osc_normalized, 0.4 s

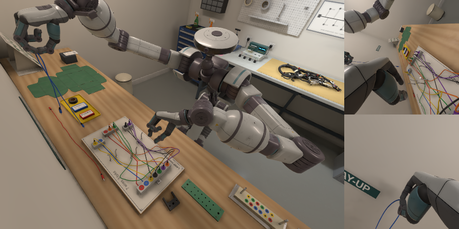R 916 -240 531, 42 -1 -91, 91 0 42, 0, tips 24 50 134, 28 65 135, 9 56 78. L 690 107 226, 59 -10 -80, 1 99 -12, 9, tips 21 -37 153, 23 -79 155, 9 -54 93. Base. Camera 1007 428 777, -59 -45 -67, -67 73 11

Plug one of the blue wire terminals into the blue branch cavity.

[-0.199, 0.161, 0.162, 0.000, 0.000, 0.000, 1.00, 0.000, 0.000, 0.000, 0.000, 0.000, 0.000, 0.000, 0.000, 0.000, 0.169, -0.664, 0.015, 0.000, 0.000, 0.000, 0.84, 0.000, 0.000, 0.000, 0.000, 0.000, 0.000, 0.000, 0.000, 0.000, 0.000, 0.000, 0.000]
